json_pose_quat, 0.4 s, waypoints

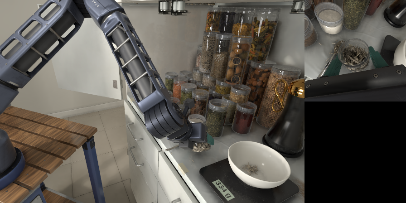R 787 222 46, 39 62 -68, 91 -13 39, 67. Camera 818 -293 453, -33 83 -46, 93 37 0
{"arm": {"position": [0.787, 0.222, 0.046], "rotation": [0.089, -0.646, -0.652, -0.388], "gripper": 0.067}}

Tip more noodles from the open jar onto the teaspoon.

{"arm": {"position": [0.795, 0.214, 0.041], "rotation": [0.151, -0.718, -0.528, -0.427], "gripper": 0.061}}
